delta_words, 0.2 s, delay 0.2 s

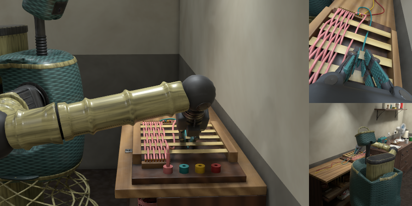R 95 380 1058, -3 72 69, 100 0 5, 16. Base. Camera 432, 0 26 97, 100 0 0

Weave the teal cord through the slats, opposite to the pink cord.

R down 3 away 2 tipaway 0 close 8
